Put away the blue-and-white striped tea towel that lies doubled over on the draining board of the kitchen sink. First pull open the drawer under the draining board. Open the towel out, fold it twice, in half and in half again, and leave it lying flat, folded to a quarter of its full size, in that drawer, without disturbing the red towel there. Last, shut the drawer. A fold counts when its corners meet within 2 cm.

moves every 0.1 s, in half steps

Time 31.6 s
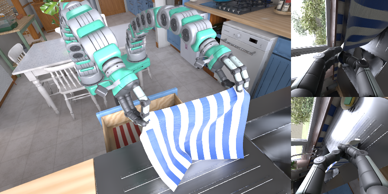C540 R491576320546565439434571525000t500505642i512503645m488510644e428530418 L561576344538540416484592536000t500506646i512498647m488498646e509552460

R511448462487502491500 L513450464467500486500
R509454465490502492500 L514456467470500487500
R506464474492500494500 L510466475477500490500
R504478483495500495500 L508476483483500492500
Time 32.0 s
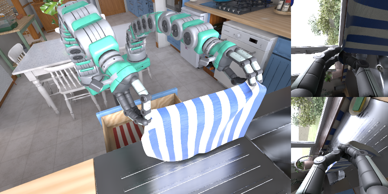C540 R493567313548559435438575521000t500505642i512503645m488510644e428532413 L564567337540521411491598519000t500506646i512499647m488499646e510557457

R502484491495500497500 L506488492490500494500
L503496497m500520489
hold
L502502499498500501500
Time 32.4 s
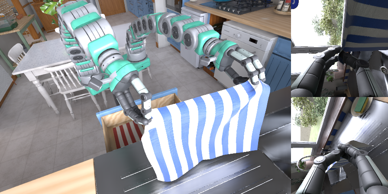C540 R494566313549557434438576520000t500505642i512503645m488510644e427532413 L564566336540517410493598516000t500506646i512499647m488499646e510558457

hold
hold
hold
hold
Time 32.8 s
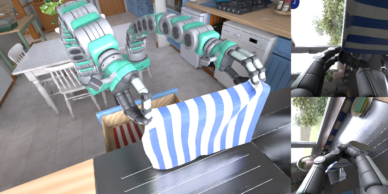C540 R494566313549557434438576520000t500505642i512503645m488510644e427532413 L564566336540517410493599515000t500506646i512499647m488499646e510558457

hold
hold
hold
R497506505502500501500 L500510506507500502500
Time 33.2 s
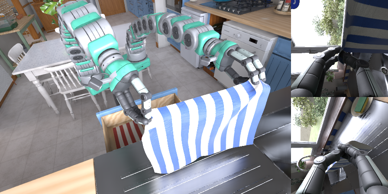C540 R494566313549557434438576520000t500505642i512503645m488510644e427532413 L564566336540517410493598516000t500506646i512499647m488499646e510558457

R495516512505500503500 L497518513512500505500
R491530523508500506500 L493530522518500508500
R490544532513498509500 L492544531525500510500
R486560541515498511500 L488558542533500514500
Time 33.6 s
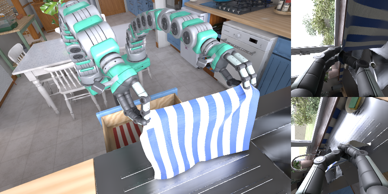C540 R492574318546564438435571525000t500505642i512503645m488510644e428530415 L562574342538533414487594530000t500506646i512499647m488499646e509554459

R483574548518498512500 L486570551535498516500
R483580556518498512500 L484580558537498515500
R480588559516498512500 L483586560537500515500
R479586561516498512500 L481592563535500516500
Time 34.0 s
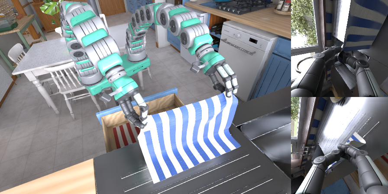C540 R487592330541574447429563531000t500505642i512503645m488509644e429529421 L558592354534557425477582552000t500506646i512498647m488499646e508549463

R481590563515498511500 L482590565530498513500
R479590563515498511500 L482590567525498510500
R480588565513498511500 L480594567523500510500
R478586566513498511500 L478590568521500509500
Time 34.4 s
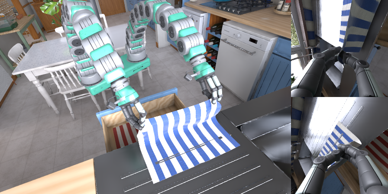C540 R483609342537581454424555535000t500505642i512503645m488509644e430531427 L554608366530569434471572563000t500506646i512498647m488499646e508546468

R478582568513496511500 L477586572518498508500
R477578572513496509500 L476582576518498508500
R474578577511496510500 L477578578516498506500
R476566574508496508500 L477570578514498507500e502496532
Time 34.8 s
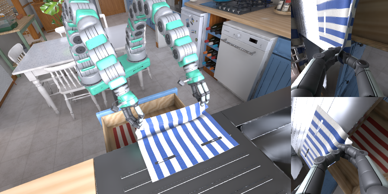C540 R477628360532587462420546537000t500504643i512503645m488509644e431532432 L548628384527578444466562571000t500506646i512498647m488499646e506545474

R477554570508496506500 L477558572512500505500e504494532
R481538554505498505500 L482542556509500504500
R488522534503498503500 L490528540
R494510516 L495512520
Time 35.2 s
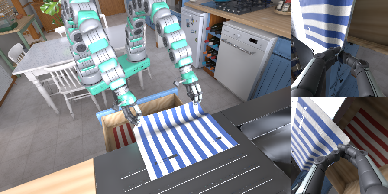C540 R474635370531588465418543537000t500504643i512503645m488509644e430533437 L545635394525581447465559573000t500506646i512498647m488499646e506544479

L498504509502500501500
hold
hold
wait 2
R498498499 L500498500
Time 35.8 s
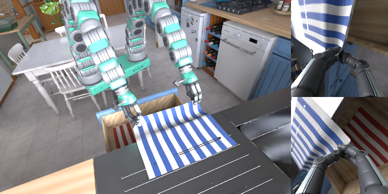C540 R474635371531589465418543537000t500504643i512503645m488509644e430533437 L545636394525582448465558574000t500506646i512498647m488498646e507544479

R498486501 L499486502
R499468502502500501500 L498468507502500499500
R497442505 L496442509
R496418507 L497418513502500501500
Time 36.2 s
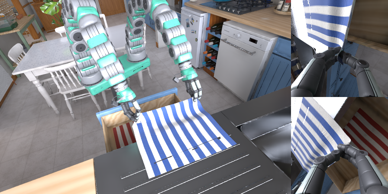C540 R474629372530589466418542538000t500504643i512503645m488509644e429529440 L544629395525582448465557574000t500506646i512499647m488498646e505540481

R495400512 L496402516
R495390514498498501500 L494396518
R494394516498498499500 L494396518499500498500
R491398521497498495500 L493400522497498497500
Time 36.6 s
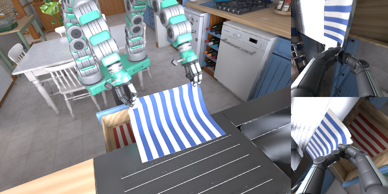C540 R473608375530589465417543537000t500504643i512503645m488509644e426519450 L543608399525582448465557574000t500506646i512499647m488498646e502529489

R491400523494498493500 L492404525495498497500
R491406523492498494500 L492410527493500498500
R491412523492498494500 L492414527493500496500
R492420518492498494500 L492424525493500496500
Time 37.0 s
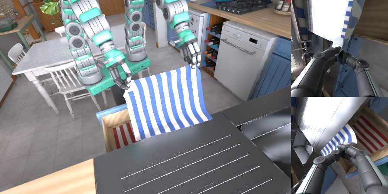C540 R471589380535585461419549533000t500504643i512503645m488509644e419511461 L542588404527578444465562570000t500506646i512499647m488499646e498519499

R496438509495500495500 L495444514495500497500
R499458496495500495500 L502460499495500497500
R508478473 L508480475495500497500
R516494450497502497500 L514496451493500496500
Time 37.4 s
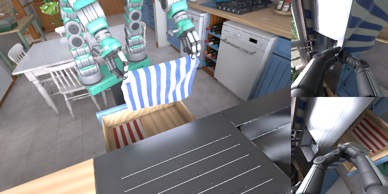C540 R471579380538582458421552531000t500504643i512503645m488509644e417508464 L542579403528576441467565568000t500506646i512499647m488499646e496516501

R522506426497504497500 L523508428491502496500
R526512411495506495500 L527516414490502494500
R529510404492506494500 L530518408488502495500
R530514401492506494500 L531516405488502493500
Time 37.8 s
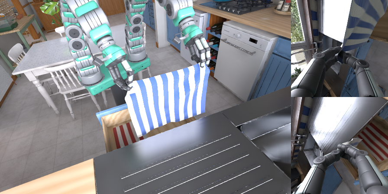C540 R477582363539580455423555533000t500505642i512503645m488509644e422513450 L547581386530571436469570564000t500506646i512499647m488499646e501524488

R530510399490504492500 L532518407488502493500
R530510399490504492500 L528520408486502493500
R528510402490504492500 L527520412486500493500
R529514404490504492500 L528530416486500493500
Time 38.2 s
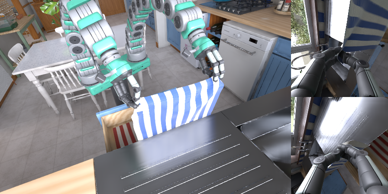C540 R484584342540576449427560532000t500505642i512503645m488509644e426522433 L554585367532564430473577558000t500506646i512499647m488499646e505537473

R528516408487504491500 L527530419486502493500
R527522412490504492500 L526536423488502495500
R522518424490504494500 L522528432486500493500
R520518433492502494500 L518528444486500493500
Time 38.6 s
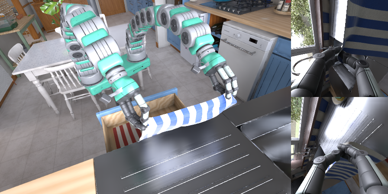C540 R490589324542571444430565530000t500505642i512503645m488509644e429532418 L559591351534557425477582552000t500506646i512499647m488499646e509552460

R514514449 L516524457488500495500
R510518460495502497500 L511522464491500496500
R508526467 L511524470491500496500
R508534469 L509532473490500494500
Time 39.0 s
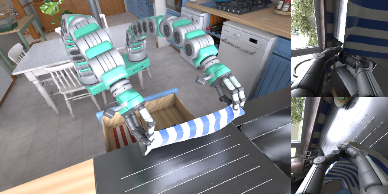C540 R493593315543569442432567529000t500505642i512503645m488509644e431539410 L562596342535550421479586546000t500506646i512499647m488499646e511562455

R507546471500500500500 L508538475491500496500
R508554473502500501500 L508542475493500496500
R507552478503502503500 L507548480495500497500
R504550483503502503500 L506552484
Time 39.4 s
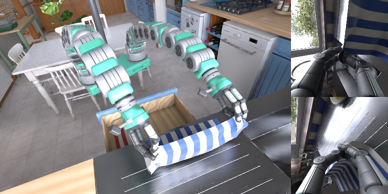C540 R494604310542571443431566531000t500505642i512503645m488509644e433547404 L564605337536546419481589542000t500506646i512499647m488499646e511570451

R502548491505500503500 L504550491500500500500
R501544496505500503500 L503546495
R499530498 L502534499502500499500
R499518498502500501500 L502522499502500501500
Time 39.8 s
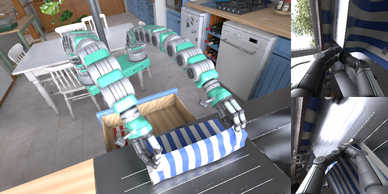C540 R495613309540573445430563533000t500505642i512503645m488509644e434553401 L564614336536546419481589542000t500506646i512499647m488499646e512576449

L500510500
R499500498
hold
hold
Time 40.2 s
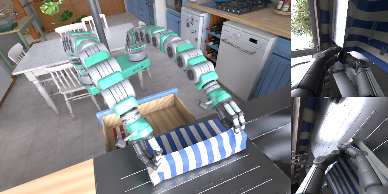C540 R495614309540574446429562533000t500505642i512503645m488509644e434553400 L564616336536547419481588543000t500506646i512499647m488499646e513577449

hold
R498498501
R496498509499500498500 L501500504502500499500
R495498520499502496500 L501500510
R491500535498504494500 L498502517504500501500
